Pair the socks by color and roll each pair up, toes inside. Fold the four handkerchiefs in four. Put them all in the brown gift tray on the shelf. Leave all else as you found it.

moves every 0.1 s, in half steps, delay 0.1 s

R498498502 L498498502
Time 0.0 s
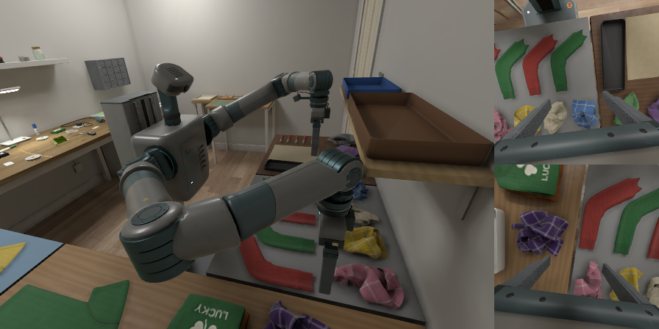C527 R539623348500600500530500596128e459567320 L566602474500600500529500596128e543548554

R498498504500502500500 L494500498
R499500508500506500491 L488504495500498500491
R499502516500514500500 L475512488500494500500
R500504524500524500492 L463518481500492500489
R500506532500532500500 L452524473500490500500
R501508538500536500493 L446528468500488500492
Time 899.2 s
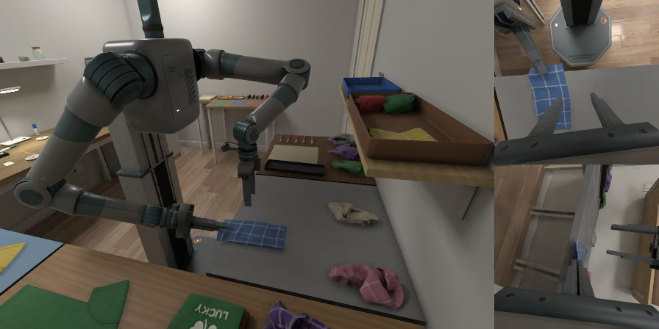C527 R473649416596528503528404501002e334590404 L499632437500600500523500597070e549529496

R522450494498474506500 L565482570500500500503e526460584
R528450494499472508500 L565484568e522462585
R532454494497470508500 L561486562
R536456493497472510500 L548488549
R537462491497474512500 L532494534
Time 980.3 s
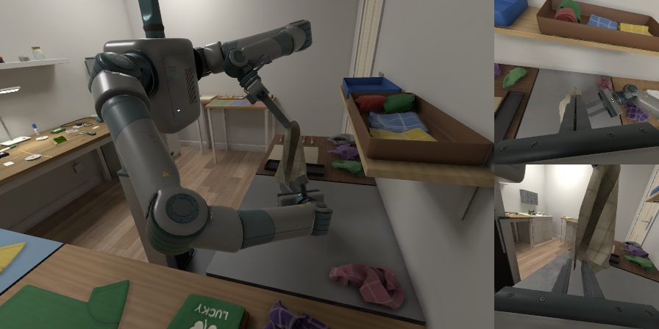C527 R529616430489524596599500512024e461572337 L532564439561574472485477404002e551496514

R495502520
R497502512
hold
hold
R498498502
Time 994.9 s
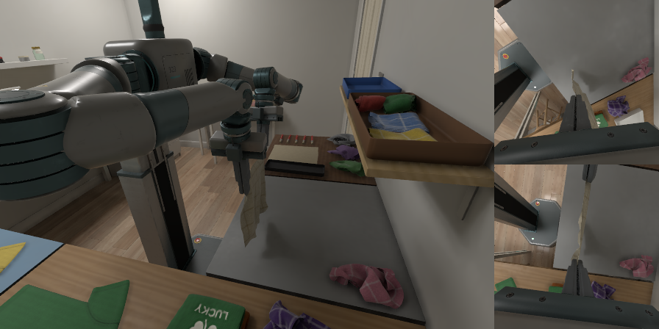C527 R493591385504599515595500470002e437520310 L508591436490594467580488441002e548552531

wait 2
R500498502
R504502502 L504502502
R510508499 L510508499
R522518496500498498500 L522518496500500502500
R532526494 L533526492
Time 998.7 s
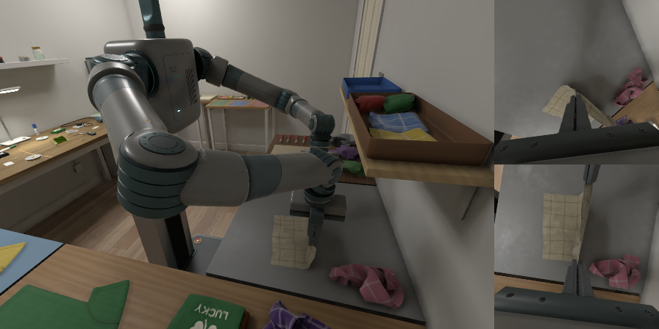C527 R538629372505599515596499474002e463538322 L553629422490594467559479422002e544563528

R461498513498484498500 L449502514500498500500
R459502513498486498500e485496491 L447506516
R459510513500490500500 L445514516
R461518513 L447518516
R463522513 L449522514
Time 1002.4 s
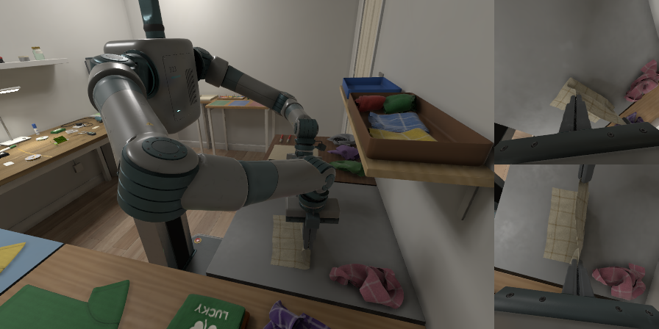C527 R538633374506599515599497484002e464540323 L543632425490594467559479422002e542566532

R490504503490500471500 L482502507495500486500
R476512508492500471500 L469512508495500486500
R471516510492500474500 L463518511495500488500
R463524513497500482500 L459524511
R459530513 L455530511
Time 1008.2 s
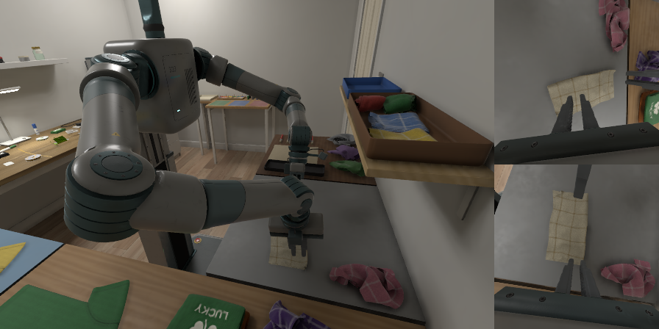C527 R530639372515595528597492476016e450542317 L535637417489593464473462411018e545561525

R504504504 L500506474495534486500
R504506504 L500506474493536486496
R504506504502502500500 L500508474493536484500
R502506504504502502497 L500506472493534484500
R502506504 L500506474495534484500
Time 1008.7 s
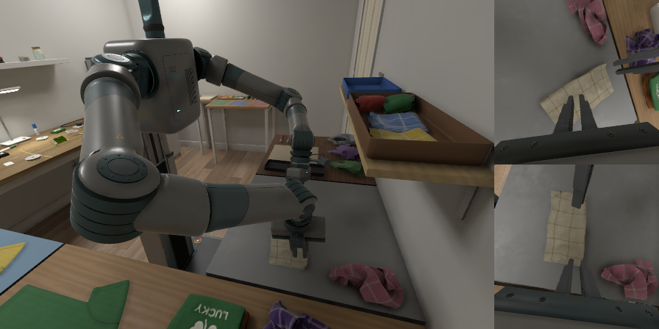C527 R531640372515594530597493475015e450543318 L536639410489592463446463424014e545560519

R502506502504500502497 L500506474495534486500
R504506504 L500506474495534486500
R504506504502502502500 L500506474493534486496
R504506504502502500500 L500506474493534486500
R502506504502502502500 L500506474493534486500
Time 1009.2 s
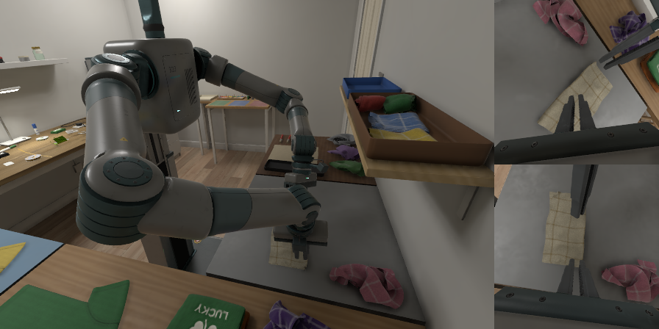C527 R532642373514594532596495474012e452545318 L536641404489592462425467443010e544560513

R502506504 L502506474493534484500
R502506504504502502497 L500506474495534484500e498492466
R502506502 L500506474495534486500
R502506502 L500504474495534486503
R502506504502502502500 L498506474493536486500
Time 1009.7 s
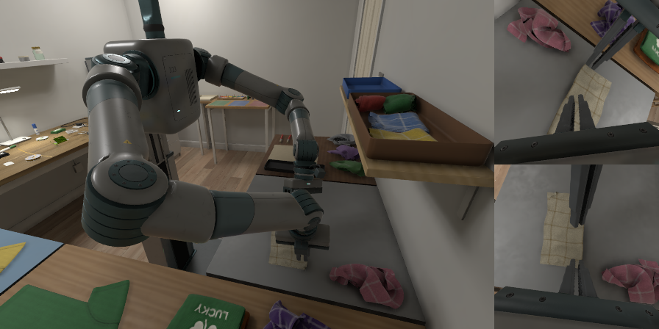C527 R533644373513593534596497473008e452546319 L537643397489591461409474466013e543559506

R502506504 L500506474493534484495
R502506504504502502500 L500506474493534486500
R502506502 L500506474495534486494
R504506502504502500503 L500506474495534486500
R504506504502500500503 L500506472495534484500
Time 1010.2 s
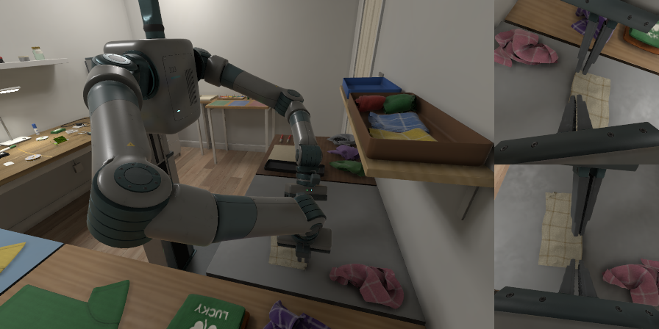C527 R534646373512592537596498471011e453548320 L537645391488591460402484493004e542559500

R504506504502500502495 L502506474493534484500
R504508506502502502489 L500506474493534486495
R502512504 L499512480495528488500
R500520504 L499518486497522490500
R498522502502500500500 L497520492
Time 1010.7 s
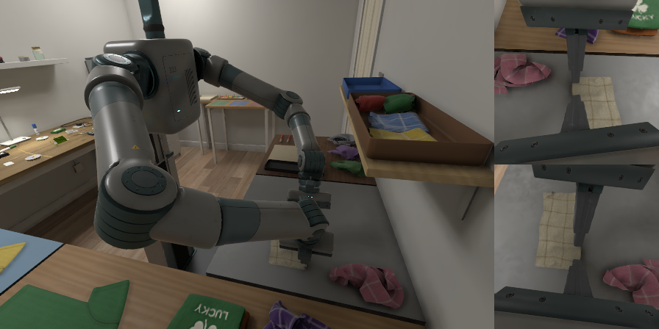C527 R535649373512592538596500470000e454550321 L537647385487591460402494517000e539560494

R498520502 L498518498
R500510502500500500500 L498512502
L498504502
hold
hold
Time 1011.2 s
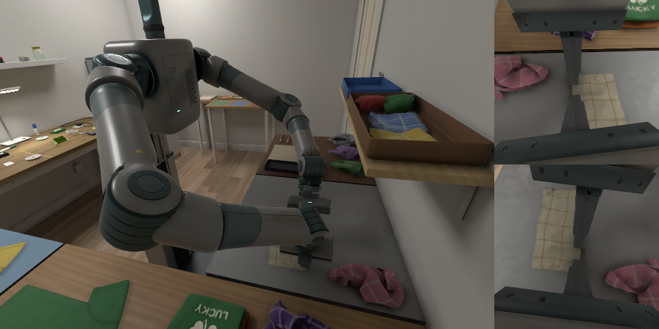C527 R535652373512592539596500470000e455552322 L537650385487591460402495519000e538561493

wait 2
R498500502
R498502504
R498504506
R500506506
hold
R498506504
hold
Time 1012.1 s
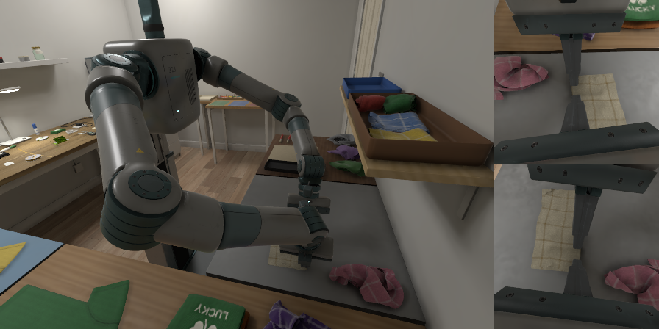C527 R535652374512592538596500470000e455552322 L537650385487591460402495519000e538561492

hold
L500502504
L503506508
L505508518
L506508528498500500500
L509504539
L510502549
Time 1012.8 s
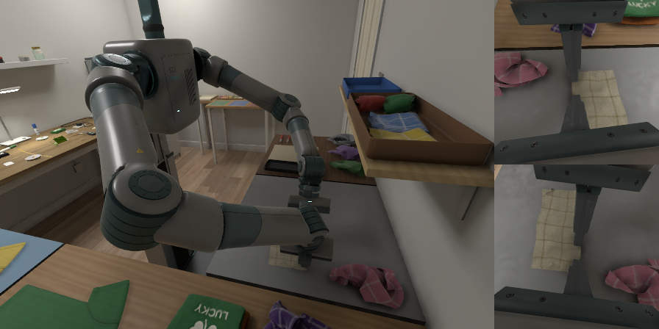C527 R535652374512592539596500470000e455552322 L538652389487590459402495519000e539562496

L512500555
L512500557
L512500557
L510500557
L510500557
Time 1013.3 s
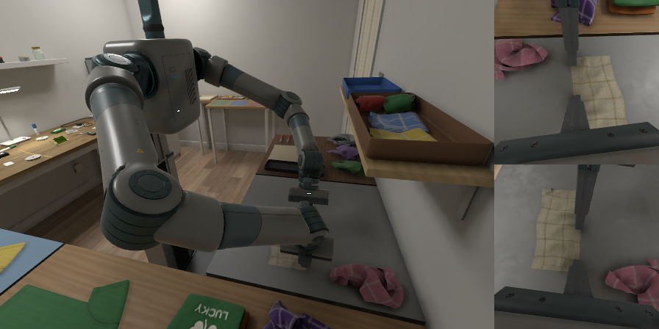C527 R535652374512591539596500470000e455552322 L541652400488590459402495519000e542562508

L510500557
L510500557
L510500557
L510500557e509490545
L508500558
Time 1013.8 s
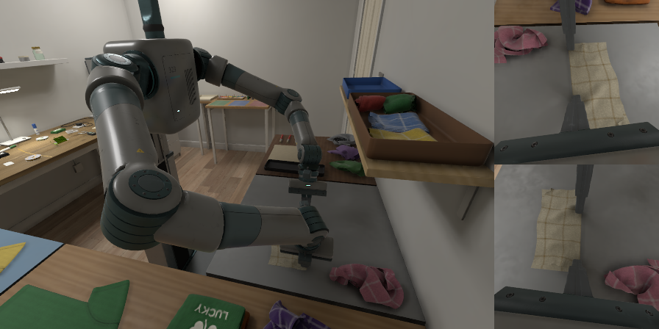C527 R535652374512591539596500470000e455552322 L543652411487590459402495519000e544562518

L508500558
L506500558
L508500560
L508500556
L505500548
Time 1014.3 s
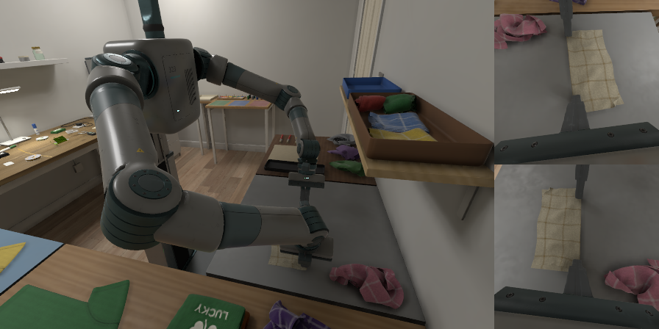C527 R535652374512591539596500470000e455552322 L545652424488590459402495519000e545560529

R496508502 L505500538
L502500524
hold
hold
hold
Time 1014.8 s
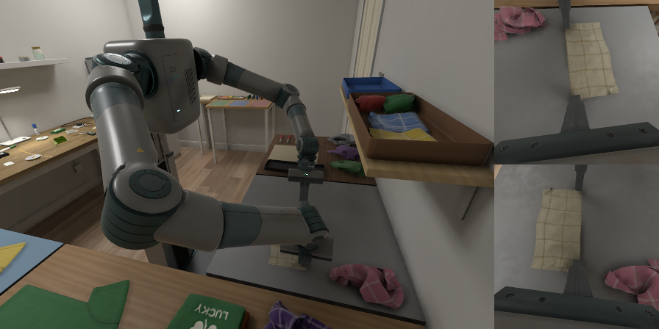C527 R535652374512591539596500470000e455552322 L546652430487590459402495519000e545559536

hold
hold
L500498498
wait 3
L496494498504500498500
L492486497510500497500
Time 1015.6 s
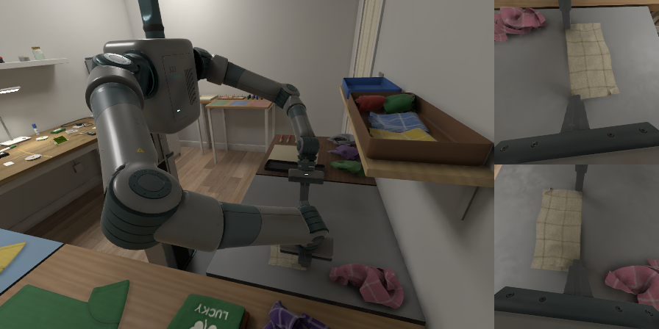C527 R535652374512591539596500470000e455552322 L546652429487590459402495519000e546559535

L483478493516502495500
L477472490522502492500
L471476486523504490500
L467484482525506490500
L461492481523508490500
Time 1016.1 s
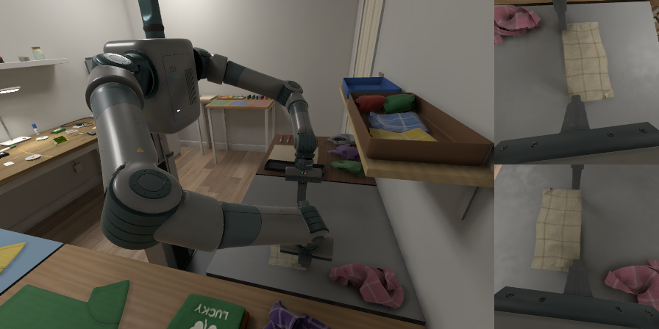C527 R535652374512591539596500470000e455552322 L542648427491596472402497520000e548553524

L459496481523508490500
L457500481524508492500
L459502483524508492500
L459510489522508492500
L462518499520508493500
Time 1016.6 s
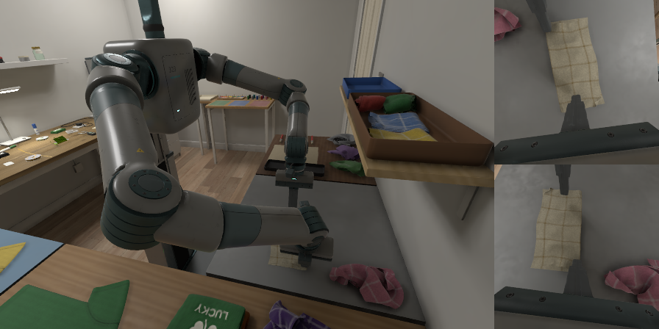C527 R535652374512591539596500470000e455552322 L533648422497599490403499526000e547551507

L465520511516508495500
L469518520512506495500
L472512530e500500496
L474508534
L477504538
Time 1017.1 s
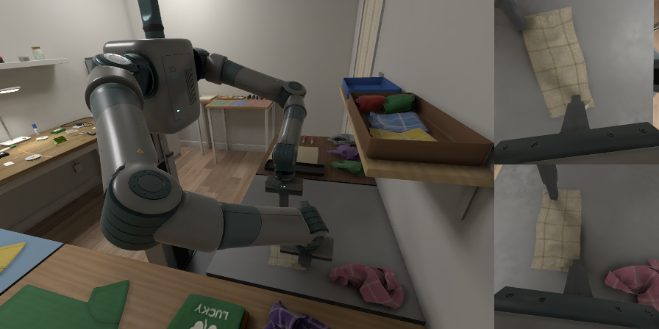C527 R535652374512591539596500470000e455552322 L526652426500600500405500530000e545551502

L478502536
R496506502 L482500529
L485500521
hold
R496508502
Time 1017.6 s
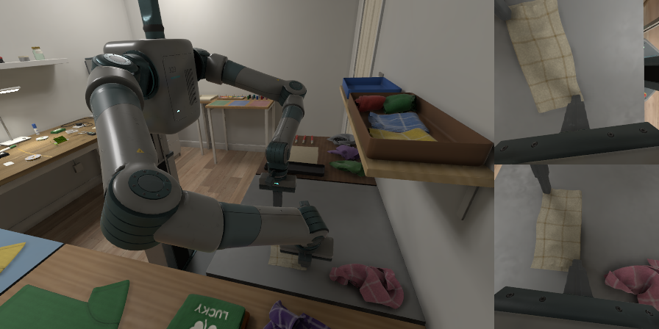C527 R535652374512591539596500470000e455552322 L522652431500600500405500530000e546551506

hold
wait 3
L500500504
hold
hold
hold
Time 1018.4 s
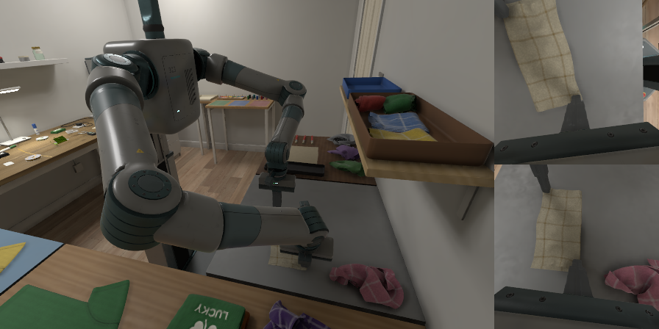C527 R535652374512591539596500470000e455552322 L522652432500600500405500530000e546552507

hold
L498502500
L498506500
L498510502
L500510502
L500510502
L500512502
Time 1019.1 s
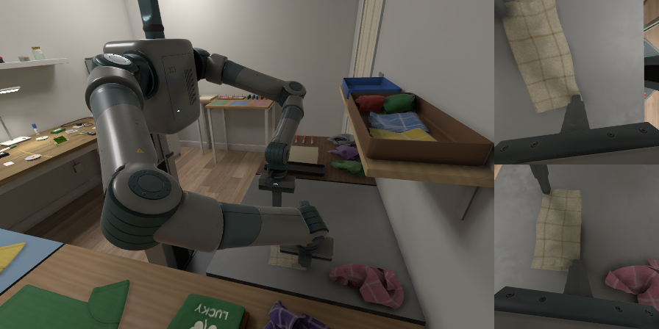C527 R535652374512591539596500470000e455552322 L522653432500600500405500530000e546552506

L500510502
hold
L500508502
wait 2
R496502502 L500504502500500500510
R496496502 L500500502500500500508
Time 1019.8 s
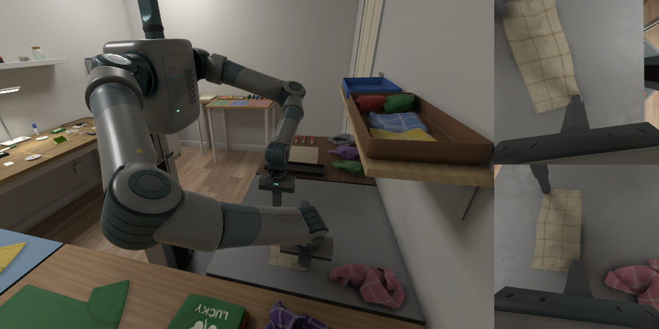C527 R535652374512591539596500470000e455552323 L522653432500600500405500530003e546552506

R496482502500500500500 L500490502
R492468503500498498510 L498480502500500500503
R486460507503496490507 L498470500
R475462512505492482500 L498466500500500500505
R465470519508488473500 L500468498500498500500
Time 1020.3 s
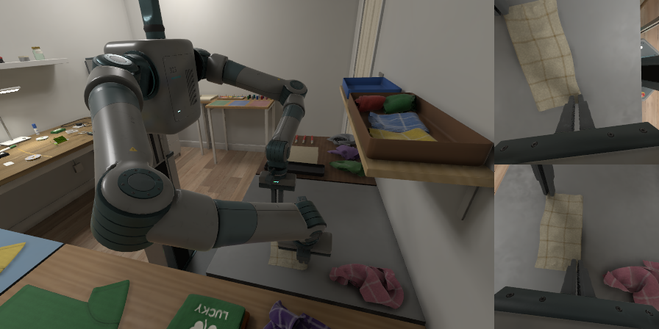C527 R533647374516590540596496473004e450550319 L522649432500600500405500530014e547550506

R458478525510486467505 L500474496500498500507
R456482527512484465500 L500482494
R454482529511484463505 L499488492500498500507
R452482532509484463500 L501490490
R448484534507484461503 L501492490500498500507
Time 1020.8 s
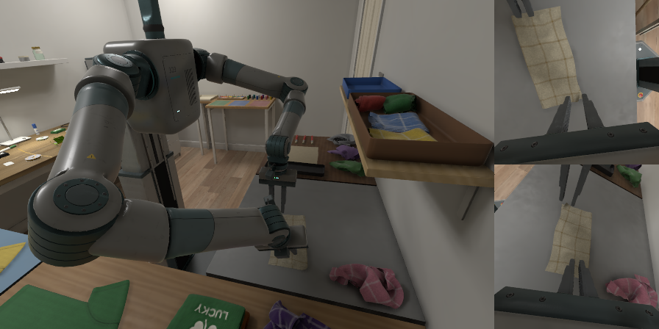C527 R525643379531582548595475482011e436550315 L522645430500600500404500529028e547548506

R446484534505486460500 L501492492500498500500
R442486534505488460503 L499492492500498500507
R440486536503488460500 L501492492500496500500
R441486538501490460504e442496496 L501492492500496500507
R445490538499492464500e448502500 L501492492
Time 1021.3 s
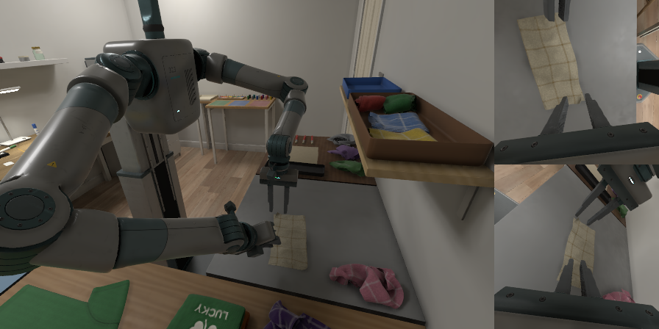C527 R511640387551566556583445490021e416549312 L523644428500600500404500526049e547547504

R446494536498494466500 L499492492
R450496536498496470504 L500494494500500500507
R456496533498498476500 L500494496
R464496529499500480500e435542521 L500494496500498500500
R470498524497502484500e437542523
